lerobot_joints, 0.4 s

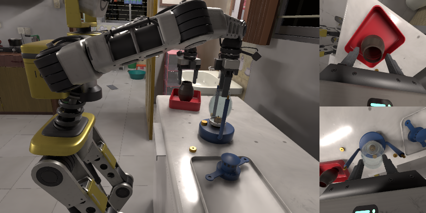R joints 111 4 -109 61 -63 86 61, 520 -7 188, 0 0 -100, -16 -99 0, 54. L joints 119 57 -124 97 -76 80 140, 453 320 125, 0 0 -100, 96 27 0, 76. Torso joints 400. Base. Camera 239 -681 412, 7 92 -40, 100 -6 5
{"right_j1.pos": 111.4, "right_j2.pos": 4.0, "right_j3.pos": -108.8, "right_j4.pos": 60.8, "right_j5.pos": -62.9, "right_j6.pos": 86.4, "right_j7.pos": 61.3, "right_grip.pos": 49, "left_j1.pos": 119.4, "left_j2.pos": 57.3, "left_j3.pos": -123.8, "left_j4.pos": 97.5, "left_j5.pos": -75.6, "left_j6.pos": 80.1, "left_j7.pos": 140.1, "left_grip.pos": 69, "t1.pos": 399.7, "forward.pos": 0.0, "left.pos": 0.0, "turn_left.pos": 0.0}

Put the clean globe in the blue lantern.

{"right_j1.pos": 111.0, "right_j2.pos": 3.7, "right_j3.pos": -108.8, "right_j4.pos": 60.5, "right_j5.pos": -63.0, "right_j6.pos": 86.2, "right_j7.pos": 61.3, "right_grip.pos": 44, "left_j1.pos": 119.4, "left_j2.pos": 57.3, "left_j3.pos": -123.8, "left_j4.pos": 97.4, "left_j5.pos": -75.5, "left_j6.pos": 80.1, "left_j7.pos": 140.0, "left_grip.pos": 69, "t1.pos": 399.9, "forward.pos": 0.0, "left.pos": 0.0, "turn_left.pos": 0.0}
